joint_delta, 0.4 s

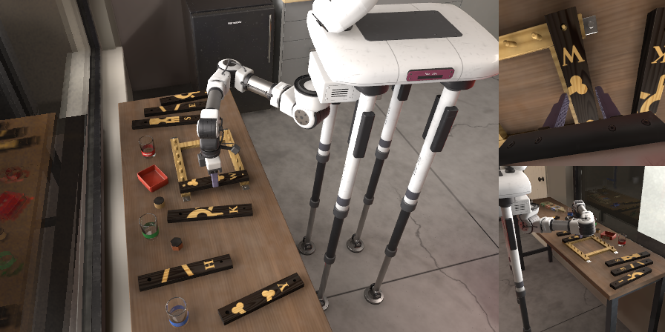R joints 47 94 -85 128 -84 91 -108, 596 113 41, -1 0 -100, -16 99 0, 50. Torso joints 597. Base. Camera 568 1154 1073, -7 -72 -69, -100 10 0

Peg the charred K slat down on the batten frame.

R439547564455573529552507 B500500500
